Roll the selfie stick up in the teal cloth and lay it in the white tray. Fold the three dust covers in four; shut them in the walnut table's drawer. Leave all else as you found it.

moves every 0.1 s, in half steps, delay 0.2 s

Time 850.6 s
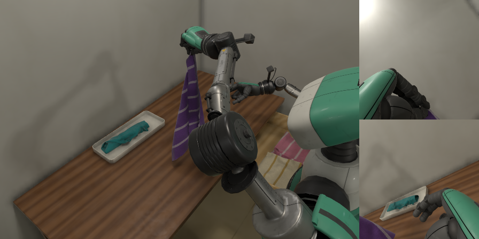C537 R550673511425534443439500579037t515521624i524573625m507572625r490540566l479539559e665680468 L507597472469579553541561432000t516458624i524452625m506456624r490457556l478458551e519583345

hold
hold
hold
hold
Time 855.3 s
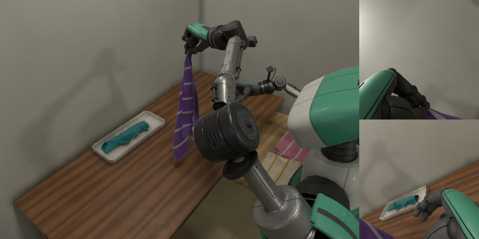C537 R550673511425534443439500579037t515521624i524573625m507572625r490540566l479539559e665680468 L505597471445579528528549417000t515458624i524452625m506456624r490457556l478458551e522583354

L497500501479498520500
L497500501479498518500e510506524
L500498500479498518500
L500500500480498519500
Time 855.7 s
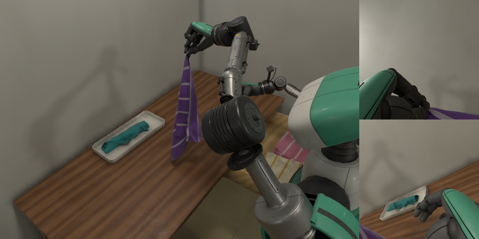C537 R550673511425534443439500579037t515521624i524573625m507572625r490540566l479539559e665680468 L505597471434573516522539411000t515458624i523452625m506456624r490457556l478458551e526583358

L500500500479498520500
L498500499479496520500
L498502499480498519500e505510524
L498502499480498519500e495518525
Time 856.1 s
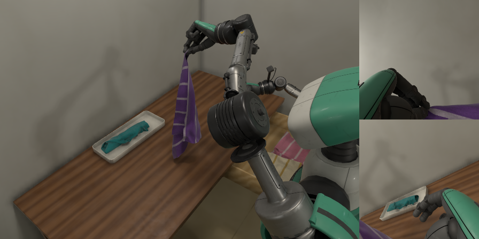C537 R550673511425534443439500579037t515521624i524573625m507572625r490540566l479539559e665680468 L504597470424565503519528406000t515458624i523452625m506456624r490457556l478458551e529583363

L497502501479498520500e500518525
L497500501479498520500e502516524
L498500499480496519500e501516523
L498502499480496519500e502516522
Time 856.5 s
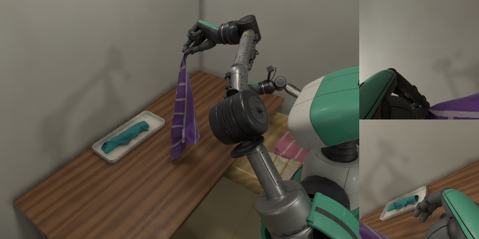C537 R550673511425534443439500579037t515521624i524573625m507572625r490540566l479539559e665680468 L503597470414551492517514403000t515458624i523452625m506456624r490457556l478458551e530587369

L498502499481498517500e499516518
L498502499486498513500e496518516
L498500499491500508500
L498500499495500504500e494510506
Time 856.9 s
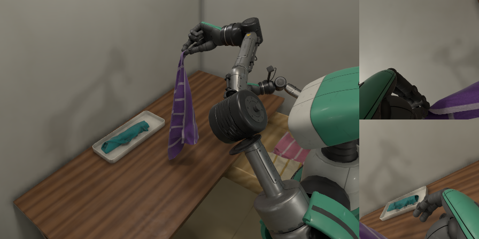C537 R550673511425534443439500579037t515521624i524573625m507572625r490540566l479539559e665680468 L503597470409539485518504402000t516458624i523452625m506456624r490457556l478458551e530590373

L501498498
hold
hold
hold
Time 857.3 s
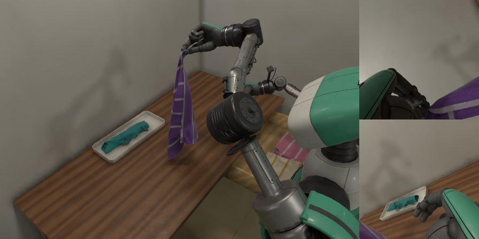C537 R550673511425534443439500579037t515521624i524573625m507572625r490540566l479539559e665680468 L502597470408535483519500402000t516458624i523452625m506456624r490457556l478458551e529592374

hold
hold
hold
hold
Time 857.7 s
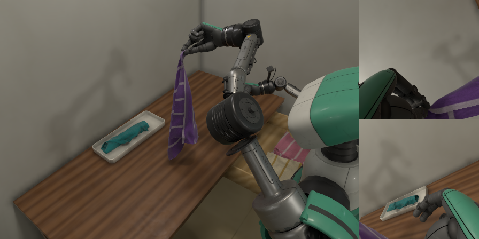C537 R550673511425534443439500579037t515521624i524573625m507572625r490540566l479539559e665680468 L502597470408535483519500402000t516458624i523452625m506456624r490457556l478458551e529592374

hold
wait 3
R498500499500498500500 L503498499499506502500
R497500501500496500500 L506498497499512502500
R497498501 L508498493500518500500
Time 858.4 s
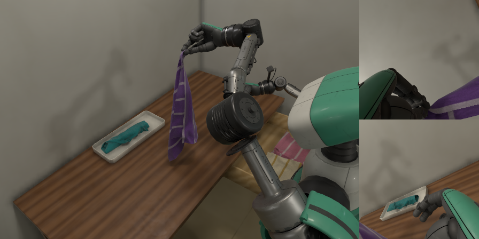C537 R550673511425534443439500579037t515521624i524573625m507572625r490540566l479539559e665680468 L502597470408535483519500402000t516458624i523452625m506456624r490457556l478458551e529592374

R497498501500498500500 L511500492500524500500
R497500501500496500500 L512500491500526500500
R496500503500496500500 L513498493500528500500
R495500502500496500500 L513498493498528499500
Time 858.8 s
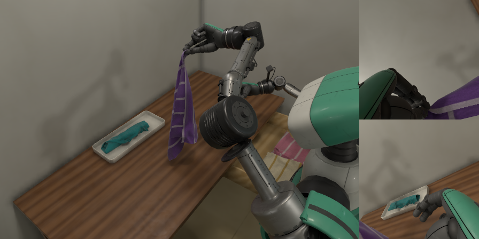C537 R550673512427534441438500578037t515521624i524573625m507572625r490540566l479539559e664679469 L504596469406534495505500400000t515458624i523453625m506456624r490457556l478458551e524591369

R495498502500494500500 L511500492498528499500
R494498503500494500500 L511498492500528500500
R494500503500494500500 L511498492500528500500e472506464
R494500503500492500500 L513498493500528500500
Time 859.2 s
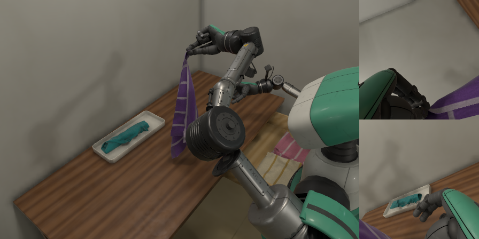C537 R549673512429534439435500576037t515521624i524573625m507572625r490540566l479539559e662679471 L507596469407534515484500401000t516458624i523453625m506456624r490457556l478458551e516592361

R494498503500492500500 L513500493500528500500
R494498503500492500500 L510500494498528499500
R492498502500492500500 L510498494500530500500
R492500502500492500500 L510500494500530500500
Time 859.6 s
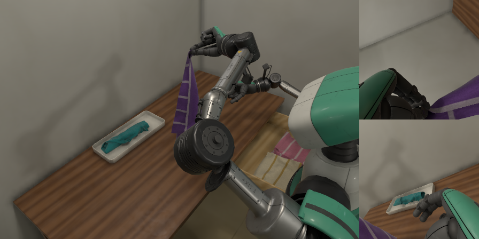C537 R547673513432534435430500572037t515521624i524573625m507572625r490540566l479539559e659678473 L510596468412534534464500407000t516458624i523453625m506456624r490457556l478458551e510594354

R491500504500494500500 L510498494500528500500
R491500504500494500500 L510498494500528500500
R494500503500492500500 L510498494498528499500
R494498503500492500500 L510500494498528499500e484518480
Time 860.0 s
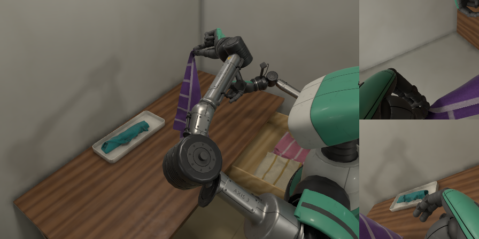C537 R546673513436534431426500568037t515521624i524573625m507572625r490540566l479539559e655678476 L512596467422534552445500417000t515458624i523453625m506456624r490457556l478458551e505599348

R493498505500492500500 L510500494500528500500e485520482
R492498502500492500500 L508498493500528500500e483526486
R492498502502492501500 L509498496500530500500e484526491
R491498504500492500500 L509498496500530500500
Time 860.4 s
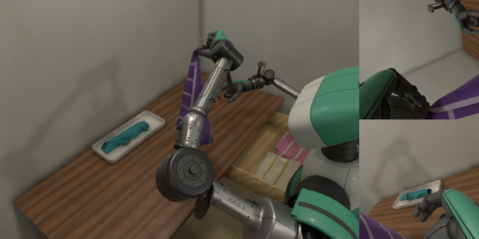C537 R544673514441534427422500563037t515521624i524573625m507572625r490540566l479539559e652677478 L515596467434534567428500430000t515458624i523453625m506456624r490457556l478458551e501603344

R491500504500492500500 L509500496500528500500
R494500503500494500500 L507498495500528500500
R494500503500494500500 L507498495500528500500
R492500502500492500500 L509498496500528500500
